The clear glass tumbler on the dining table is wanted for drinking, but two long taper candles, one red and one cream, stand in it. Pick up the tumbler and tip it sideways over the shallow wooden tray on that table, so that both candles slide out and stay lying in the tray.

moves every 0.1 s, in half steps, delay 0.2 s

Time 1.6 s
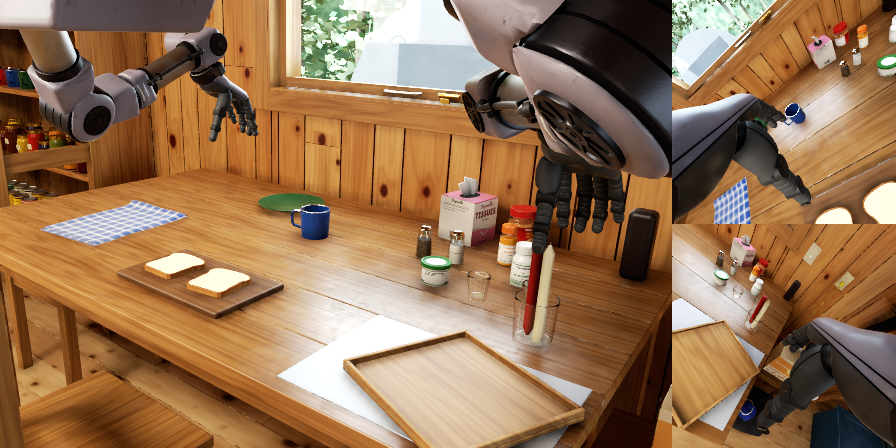C517 R568556424500600500562500578096t515488623i526605624m505606625r484606622l460602603e536502324 L445556592500600500438500422096t515512623i526395624m505394625r484394622l460398603e395533505

hold
B500505503
B500517511
B499529518
B499531520
B499521513
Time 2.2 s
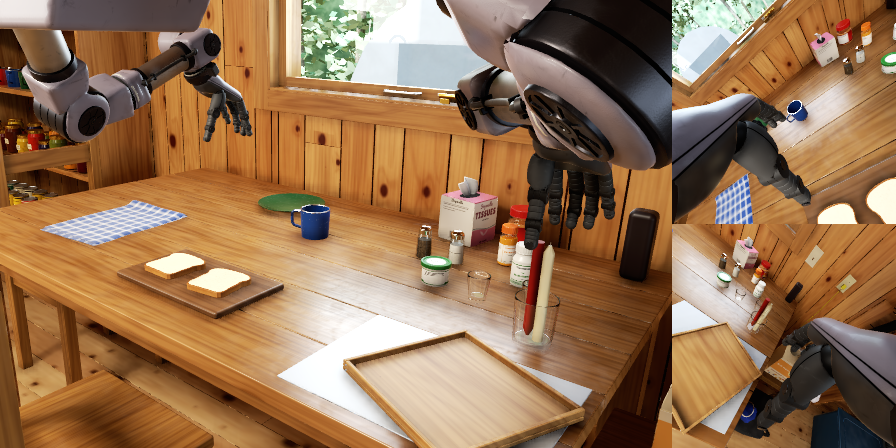C517 R565556429500600500561500580096t515488623i526605624m505606625r484606622l460602603e535502327 L439556594500600500439500420096t515512623i526395624m505394625r484394622l460398603e392533506

hold
hold
hold
hold
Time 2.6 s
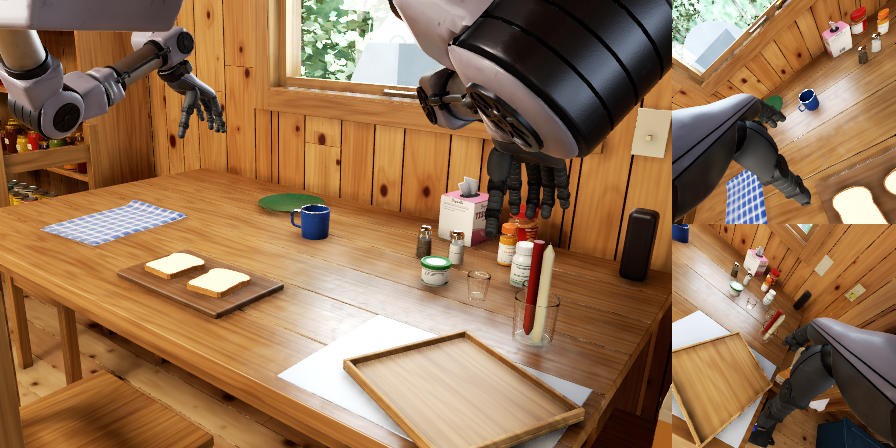C517 R558556437500600500558500581096t515488623i526605624m505606625r484606622l460602603e531502336 L426556599500600500442500419096t515512623i526395624m505394625r484394622l460398603e380533509

hold
R503500500
R515502504503504503500
R531506510506508505500
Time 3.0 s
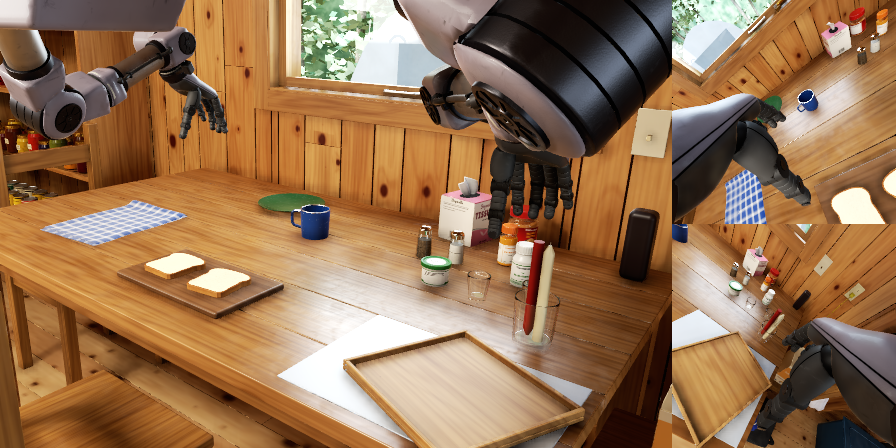C517 R558556437500600500558500581096t515488623i526605624m505606625r484606622l460602603e531502335 L427556599500600500442500419096t515512623i526395624m505394625r484394622l460398603e381533509

R555512518511514509500
R576514525517520511500
R583512532521522515500
R579512533523522517500
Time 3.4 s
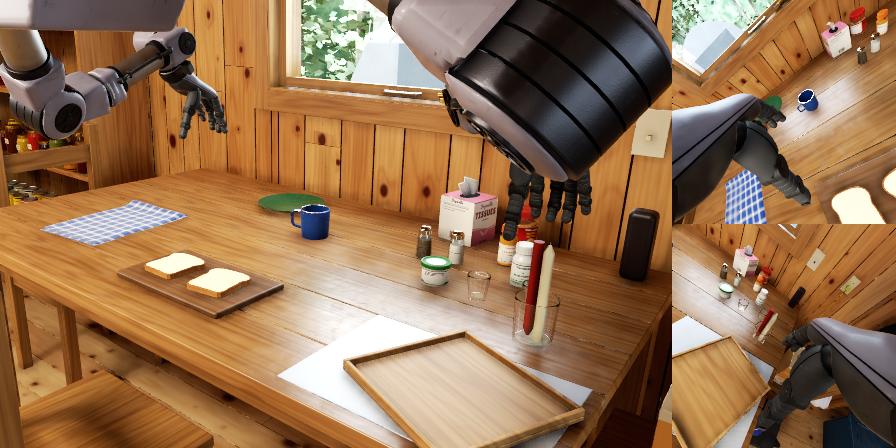C517 R567558440495600506564499577096t515488623i526605624m505606625r484606622l460602603e531506338 L427556599500600500442500419096t515512623i526395624m505394625r484394622l460398603e381533509

R574510539524520518500
R566508540525518516500
R562506545527518518500
R556506545528518519500
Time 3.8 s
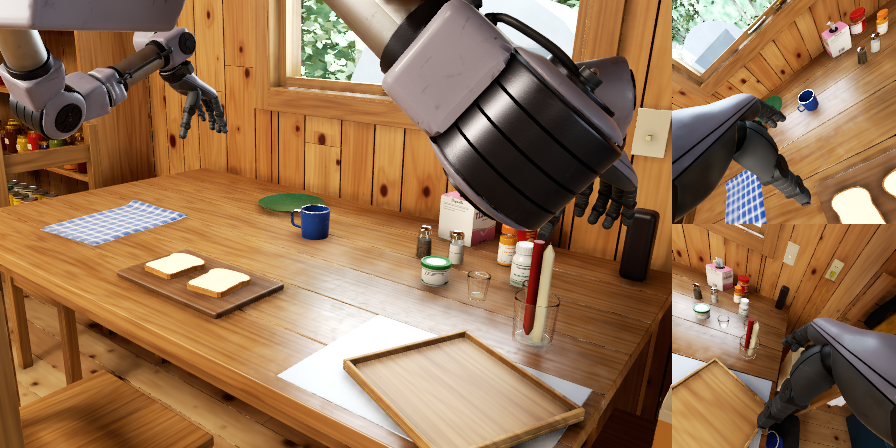C517 R583560448484596524575496566096t515488623i526605624m505606625r484606622l460602603e531516348 L427556599500600500442500419096t515512623i526395624m505394625r484394622l460398603e381533509

R549502550528516519500
R543500552527514518500
R540498558528514519500
R536498560528514519500
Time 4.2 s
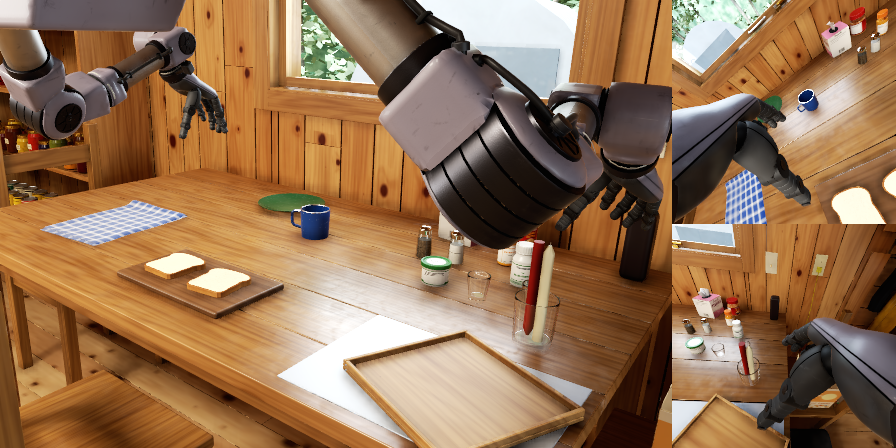C517 R594561459475586545583496556096t515488623i526605624m505606625r484606622l460602603e531524360 L427556599500600500442500419096t515512623i526395624m505394625r484394622l460398603e381533509

R532494564528512519500
R525492566528510519500
R521490565527510518500
R516492555522508514500
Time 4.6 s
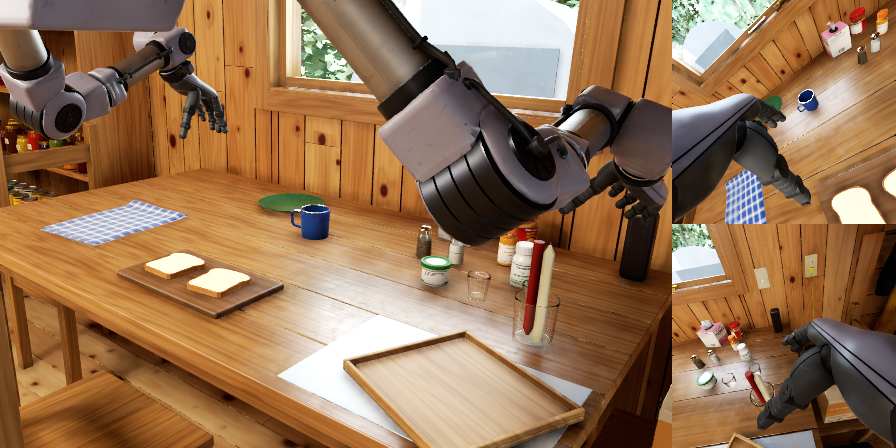C517 R601559473468570564588497547096t515488623i526605624m505606625r484606622l460602603e533529374 L427556599500600500442500419096t515512623i526395624m505394625r484394622l460398603e381533509

R510494540515506510500
R506494526510504506500
hold
R500500503
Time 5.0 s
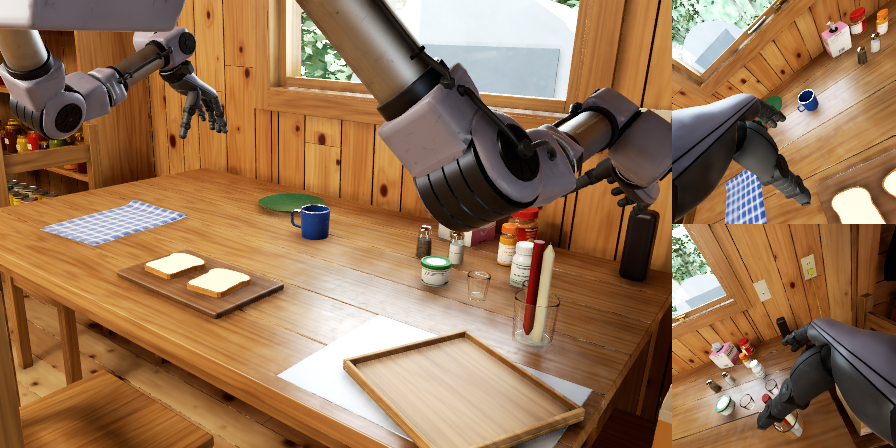C517 R604557484465556575590500543096t515488623i526605624m505606625r484606622l460602603e533530387 L427556599500600500442500419096t515512623i526395624m505394625r484394622l460398603e381533509

R500500500500500500500
R500500500
hold
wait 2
R500504500 L500502500
